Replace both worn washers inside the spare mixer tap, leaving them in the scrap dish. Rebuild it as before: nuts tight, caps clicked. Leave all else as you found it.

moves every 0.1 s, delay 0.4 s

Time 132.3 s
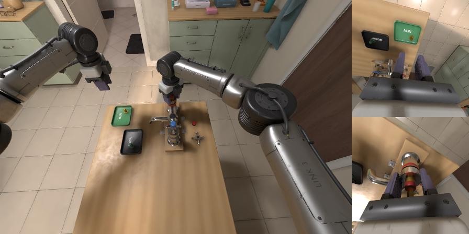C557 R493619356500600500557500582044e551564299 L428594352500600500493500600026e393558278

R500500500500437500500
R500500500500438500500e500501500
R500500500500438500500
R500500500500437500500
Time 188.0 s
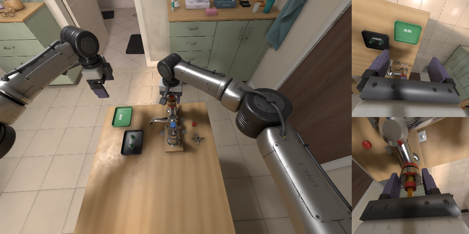C557 R493621356500600500401500487051e551567299 L428596352500600500493500600089e393560278

hold
R500500500500500500460
R500500500500500500490
R500500500500500500490
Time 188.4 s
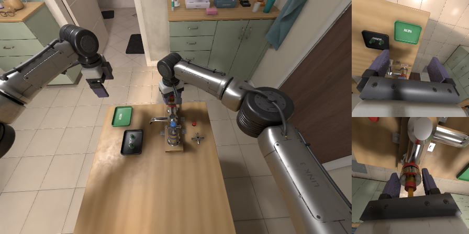C557 R493620356500600500411500455045e551567299 L428595352500600500493500600089e393560278

R500500500500500500490
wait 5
R500500500500525500500
R500500500500549500500e500498500
R500500500500562500500
R500500500500562500500
R500500500500562500500e501498501
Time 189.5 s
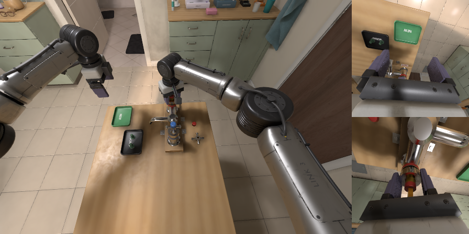C557 R493620356500600500406500466044e551567299 L428596352500600500493500600089e393560278

R500500500500563500500
R500500500500563500500
R500500500500563500500e500497500
R500500500500562500500
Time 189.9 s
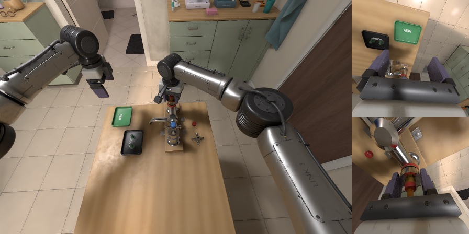C557 R493621356500600500413500550044e551567299 L428596352500600500493500600089e393560278

R500500500500563500500
R500500500500563500500e500498500 Le500501499
R500500501500563500500
R500500501500562500500
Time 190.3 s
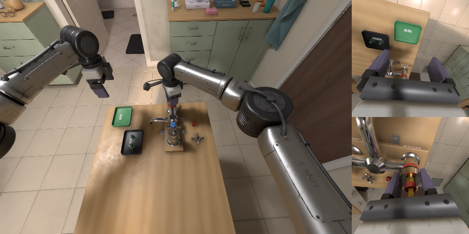C557 R493622356500600500484500599044e551567299 L428597352500600500493500600089e393560278

R500500501500563500500e498497500
R500500501500563500500
R500501501500563500500
R500501501500562500500e500497499
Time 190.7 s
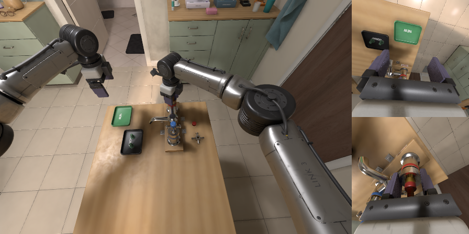C557 R493620356500600500567500574044e551565299 L428595352500600500493500600089e393559278

R500501501500562500500
R500501501500563500500
R500501501500561500500e500498499
R500501501500550500500
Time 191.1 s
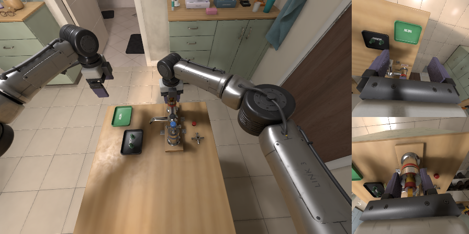C557 R493621356500600500600500495044e550564299 L428596352500600500493500600089e393559278

R500500501500537500500
R500500501500527500500
R500500501500522500500
R500500501500515500500
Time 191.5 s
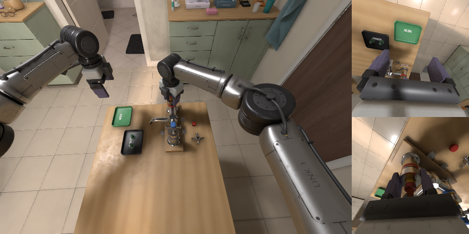C557 R493621356500600500565500424044e550564299 L428596352500600500493500600089e393559278

hold
hold
R499500500500502500510
R499500500500502500509
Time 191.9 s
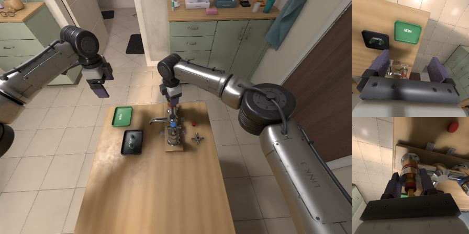C557 R493621356500600500540500409045e550564299 L428596352500600500493500600089e393559278

hold
hold
R500498500
R501488500500498500500
R501476500501494500518e502484500
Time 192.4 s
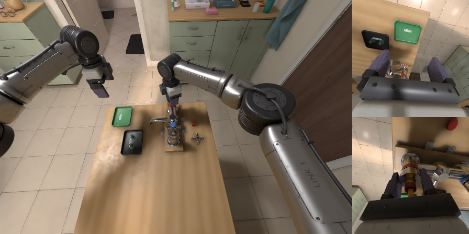C557 R493621356500600500539500408049e550564299 L428596352500600500493500600089e393559278

R500468500501487500500e502480499
R501467499500481500500e502482499
R507469491499477500500e514481499
R515475480500474500500
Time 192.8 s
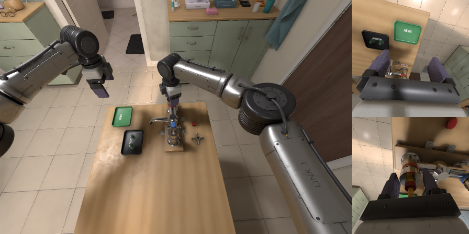C557 R493618356500600500540500409054e551561299 L428596352500600500493500600089e393559278

R527485466500468500500
R535495454500463499500
R539500448499461499500
R539502446499460500500e561495486
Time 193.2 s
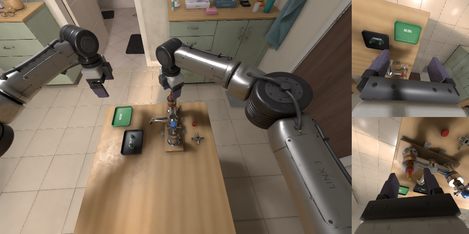C557 R495605354500600500564500423067e557553298 L428596352500600500493500600089e393559278

R538508448499461500500e556500484
R536517452499465500500e549506484
R527536464499479500500e535518489
R517552477499492500500e520525495
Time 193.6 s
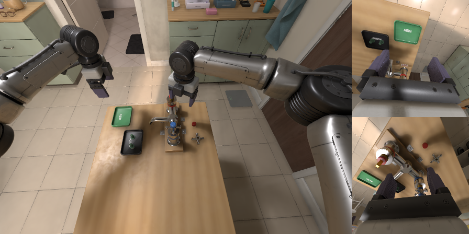C557 R508602335500600501594500465072e583550295 L428596352500600500493500600089e393559278

R507559489
R502555496
R500545500
R501532500
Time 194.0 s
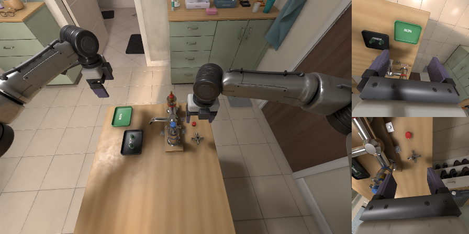C557 R521612318500600501600500504072e598555290 L428596352500600500493500600089e393559278

R500516500
R500506500
hold
hold
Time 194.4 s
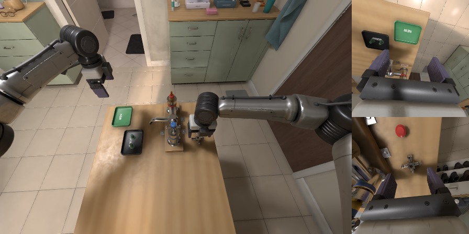C557 R522633317500600500600500504072e597566291 L428596352500600500493500600089e393559278

R500509501500499500500
R501518501e498506501
R501522500
R500517500
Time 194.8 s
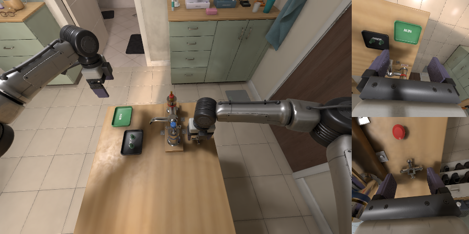C557 R522636317500600500600500504072e597567291 L428596352500600500493500600089e393559278

R500510500
R500504500
hold
R500500500500500500460
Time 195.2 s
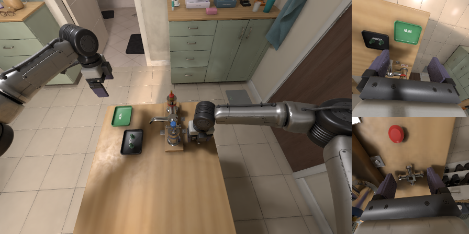C557 R523642317500600500600500505072e596569292 L428595352500600500493500600089e393559278

R500500500500500500460
R500500500500500500460
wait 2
R500500500500500500460
R500500500500500500460
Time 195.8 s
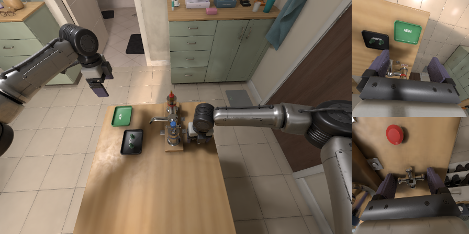C557 R522643317500600500600500505072e596570292 L428595352500600500493500600089e393559278

R500500500500500500490
R500500500500500500490
R500500500500500500490
hold
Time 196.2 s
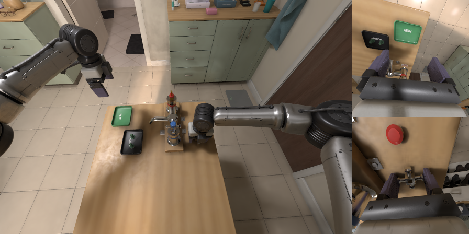C557 R523643317500600500600500505057e596570292 L428595352500600500493500600089e393559278

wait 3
R500488500
R500473500
R500456501
R500447500e505471497
R499439501e505467496
R498437502e501465496
R492440511
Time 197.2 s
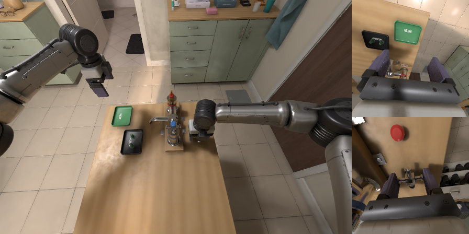C557 R523634317500600500600500505057e597565291 L428595352500600500493500600089e393559278

R484447522
R472467536
R464487546
R460499551e444503517
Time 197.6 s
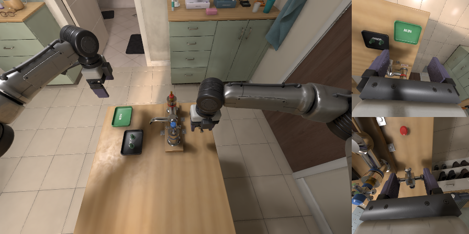C557 R521609318500600500600500505057e597552290 L428596352500600500493500600089e393559278

R460501552e440506514
R462501550e436506511
R466503545
R475507533
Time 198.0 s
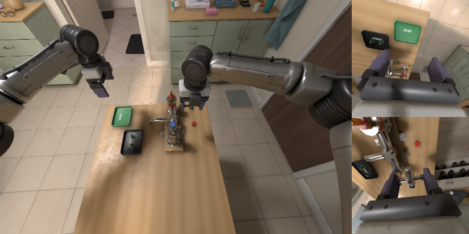C557 R508600335500600499600500505057e579550295 L428596352500600500493500600089e393559278

R484512522
R493510511
R498505504
hold
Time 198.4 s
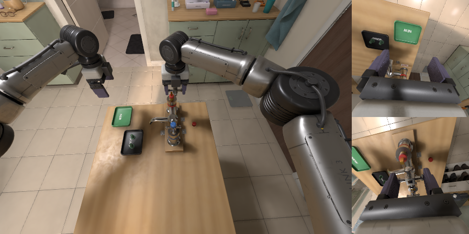C557 R495601353500600499600500505057e555553298 L428596352500600500493500600089e393559278

hold
hold
R500502500
R501503501
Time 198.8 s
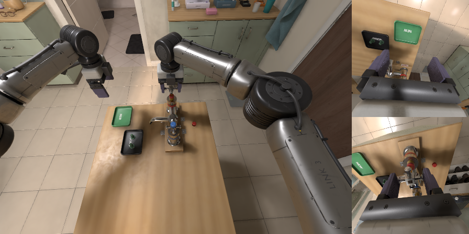C557 R493603356500600500600500505057e551556298 L428596352500600500493500600089e393559278

R501504501
R500505500
R500506500
R500506500
R500506500
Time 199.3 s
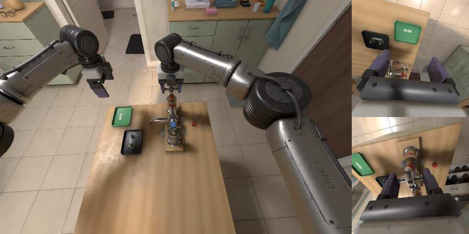C557 R493604356500600500600500505057e551556299 L428596352500600500493500600089e393559278

R500506500
R500506500
R500505500
R500506500
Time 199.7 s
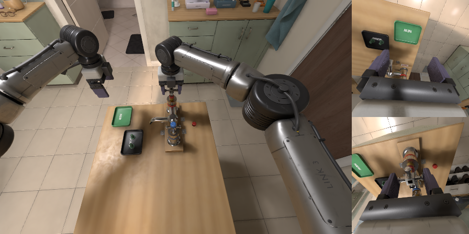C557 R493607356500600500600500505057e551558299 L428596352500600500493500600089e393559278

R500506500
R500506500
R500505500
hold
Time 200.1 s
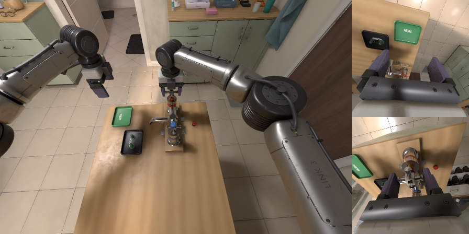C557 R493609356500600500600500505057e551559299 L428596352500600500493500600089e393559278

R500501500500499500511
hold
hold
R500501500
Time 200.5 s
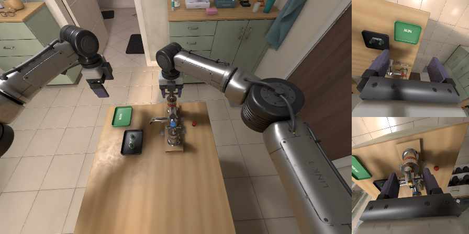C557 R493612356500600500600500505057e551560299 L428596352500600500493500600089e393559278

hold
hold
hold
hold
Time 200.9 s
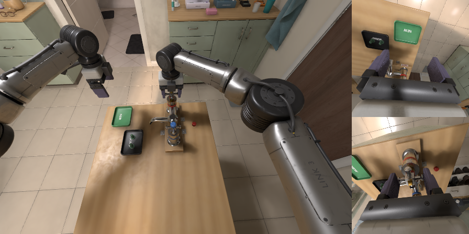C557 R493612356500600500600500506061e551560299 L428596352500600500493500600089e393559278

R500488500
R501477499
R510473493e517482499
R522479485500500500468e534481499
R537488475e553483497
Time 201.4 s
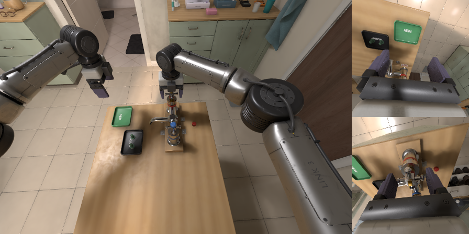C557 R493612356500600500600500506068e551560299 L428596352500600500493500600089e393559278

R546498468
R549510466
R545521468
R532539477
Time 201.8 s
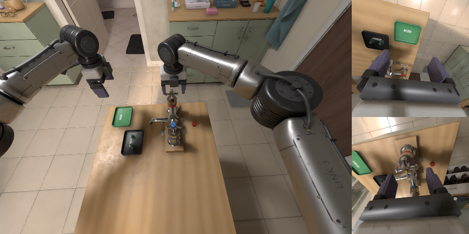C557 R499602352500600500600500506068e564552298 L428596352500600500493500600089e393559278

R518553486
R507559494e505528501
R502554498e498523502
R500542500500499500500e496519502
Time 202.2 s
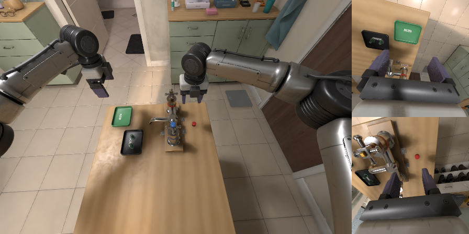C557 R517607339500600501600500506042e587555294 L428596352500600500493500600089e393559278

R500529500
R500515501
hold
hold
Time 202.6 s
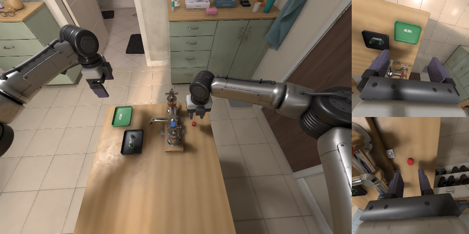C557 R520629337500600500600500506036e588565295 L428595352500600500493500600089e393559278

hold
hold
R500509500
R500519500
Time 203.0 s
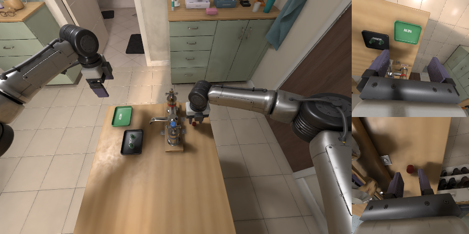C557 R520635337500600500600500507036e587567295 L428595352500600500493500600089e393559278

R500523499
R500518499
R500510500
hold
hold
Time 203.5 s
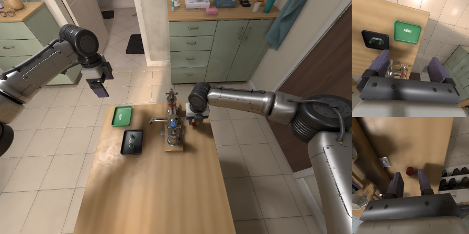C557 R520640337500600500600500507036e586571295 L428595352500600500493500600089e393559278

R500500500500500500464
hold
hold
hold
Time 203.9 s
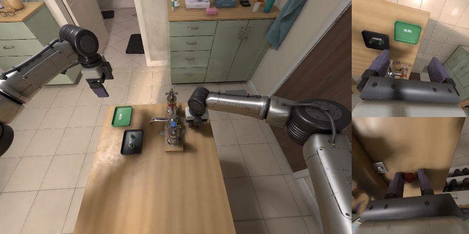C557 R520644337500600500600500507036e586572295 L428595352500600500493500600089e393559278

hold
hold
hold
hold
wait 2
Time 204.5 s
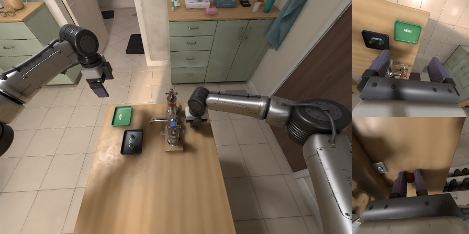C557 R520644337500600500600500507020e586572295 L428595352500600500493500600089e393559278

R500488500
R500475500
R500459501e505476500
R500449501e504471499 Le500502500
R499440501e505467497
R498440501e502469497
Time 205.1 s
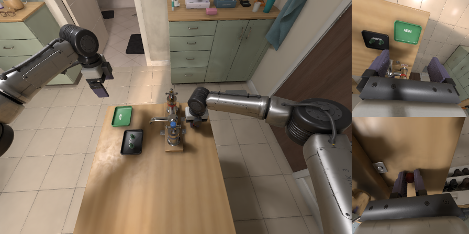C557 R520640337500600500600500507020e587570295 L428595352500600500493500600089e393559278

R490440506e491471500
R480447514e476474504
R465464524
R455482532
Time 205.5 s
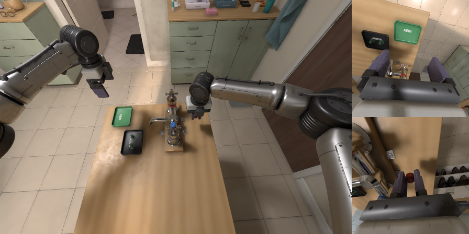C557 R520619337500600500600500507020e589558294 L428596352500600500493500600089e393560278

R452496533
R456502531
R468508523
R480512515
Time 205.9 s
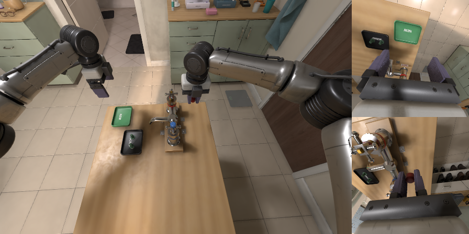C557 R510601344500600500600500507020e573551297 L428596352500600500493500600089e393560278

R491509507
hold
R500501501
hold
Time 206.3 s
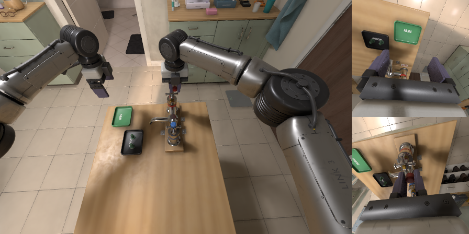C557 R494602355500600499600500507020e552555298 L428596352500600500493500600089e393560278

R500501500
R500504500
R500507500
R500509500
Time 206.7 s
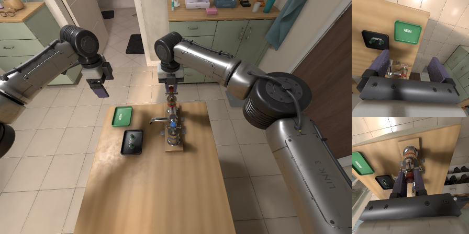C557 R493603356500600500600500507020e551556299 L428596352500600500493500600089e393560278

R500507500
R501505500
R500503501500500500510
R500502501500500500505
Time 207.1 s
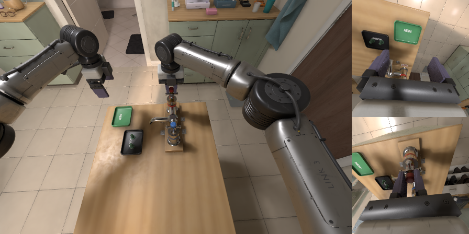C557 R493605356500600500600500507020e551557299 L428596352500600500493500600089e393560278

hold
R500501500
R500498500
R500493500
